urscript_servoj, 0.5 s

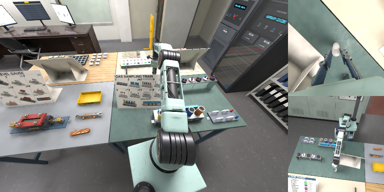R joints 20 69 9 42 -9 70 -63, 690 -192 124, 0 0 -100, 76 -65 0, 33. Torso joints 444. Base. Head -16 52. Camera -7 114 754, 59 -17 -79, -28 -96 0
servoj([0.3416, 1.2052, 0.1645, 0.7340, -0.1616, 1.2144, -1.0934])
rq_move(194)
set_torso([0.444])
set_base([0.000, 0.000, 0.0000])
set_head([-0.2796, 0.9062])

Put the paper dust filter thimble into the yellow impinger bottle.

servoj([0.3149, 1.0194, 0.1732, 0.7888, -0.1482, 1.3476, -1.0580])
rq_move(223)
set_head([-0.2797, 0.9050])
